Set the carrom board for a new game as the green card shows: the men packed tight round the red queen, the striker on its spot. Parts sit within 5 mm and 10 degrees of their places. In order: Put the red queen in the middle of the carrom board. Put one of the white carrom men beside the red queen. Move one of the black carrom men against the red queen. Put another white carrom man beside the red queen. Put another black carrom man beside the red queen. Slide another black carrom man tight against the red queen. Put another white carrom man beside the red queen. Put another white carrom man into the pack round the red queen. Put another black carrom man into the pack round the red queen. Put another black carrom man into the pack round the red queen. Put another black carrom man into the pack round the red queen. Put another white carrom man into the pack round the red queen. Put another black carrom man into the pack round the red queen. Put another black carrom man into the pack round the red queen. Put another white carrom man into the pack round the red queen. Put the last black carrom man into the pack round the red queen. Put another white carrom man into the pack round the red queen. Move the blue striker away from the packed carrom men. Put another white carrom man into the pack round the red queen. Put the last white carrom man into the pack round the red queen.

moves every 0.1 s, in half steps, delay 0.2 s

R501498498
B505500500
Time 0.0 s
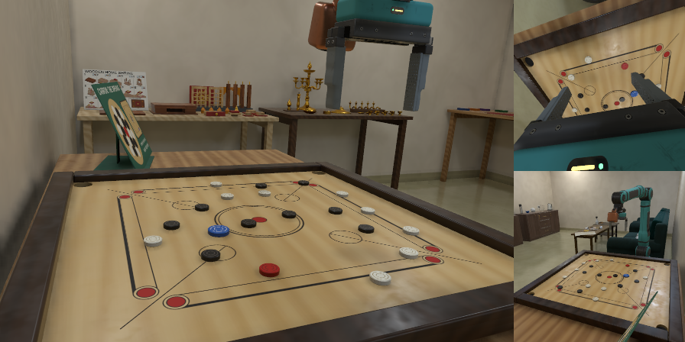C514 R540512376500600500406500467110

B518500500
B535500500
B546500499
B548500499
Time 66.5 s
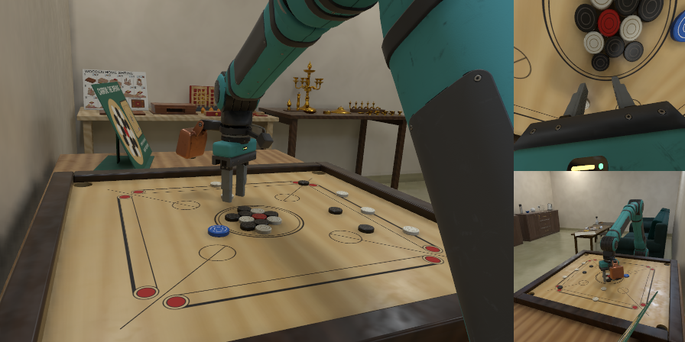C514 R492570459500600500449500414045

R475504576500550500500
R478510566501544502500
R484510547501532501500
R490506532501522501500
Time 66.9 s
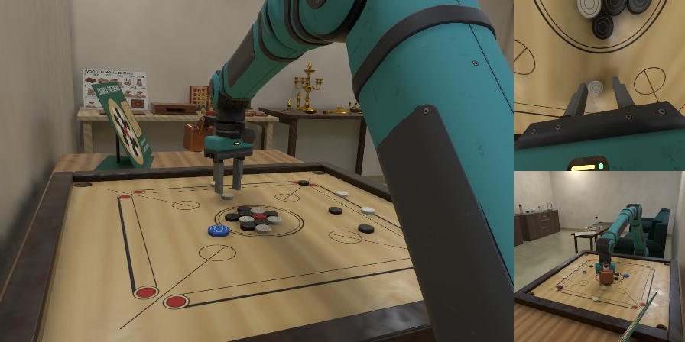C514 R488570472500600499427500431045

hold
hold
hold
R500498500
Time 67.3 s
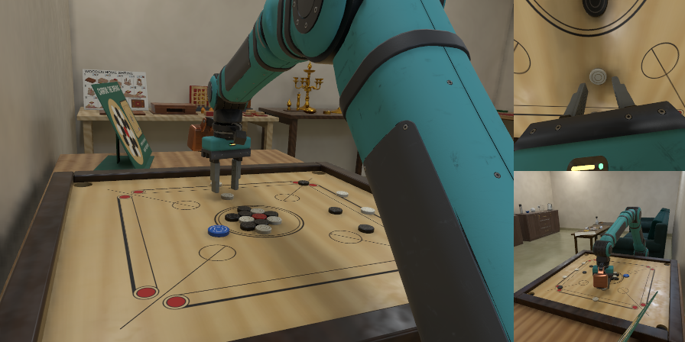C514 R486572477500600500420500440045

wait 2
R498508499
R498518499
R498522499
R498516499
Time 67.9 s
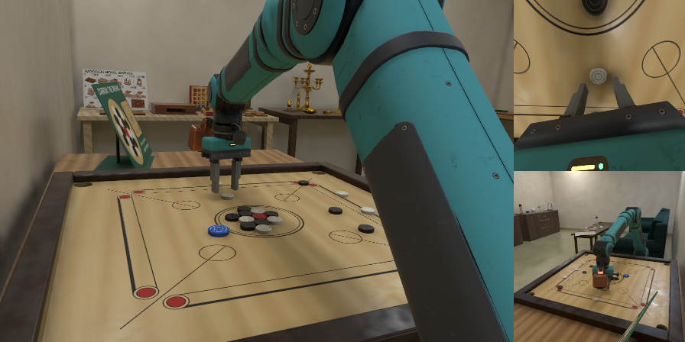C514 R486572477500600500419500441045

R500508497
hold
hold
R501498498500500500482
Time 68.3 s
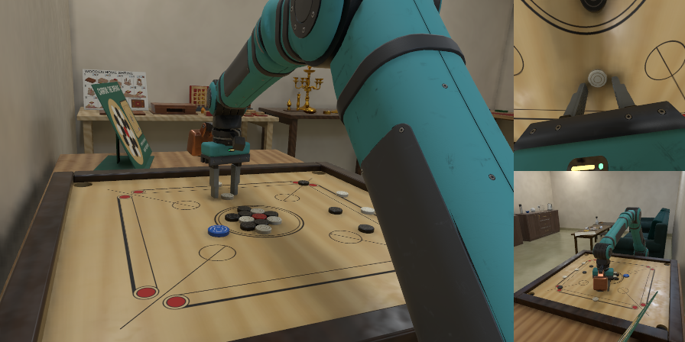C514 R486575477500600500420500441045

hold
hold
hold
R502494497
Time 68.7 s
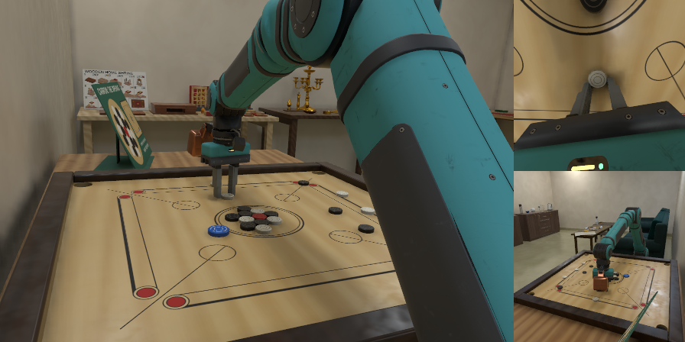C514 R486575477500600500420500441030

R510484490
R519472481500502500500
R531466471500514500500
R540468462500526500500
R550474455500540500500
R559484448501548498500
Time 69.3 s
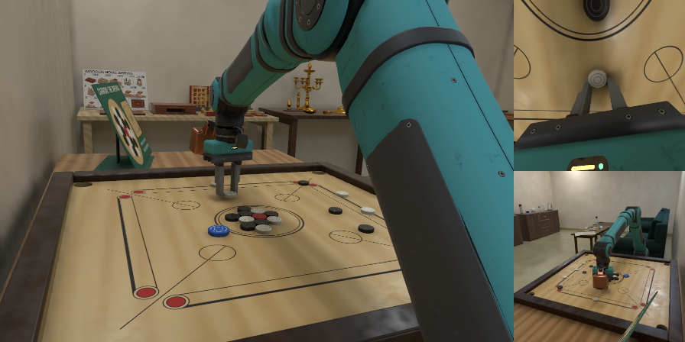C514 R488573476500600500419500442030

R563490444501552498500
R562498444501554498500
R556504450500550500500
R546508457500542500500
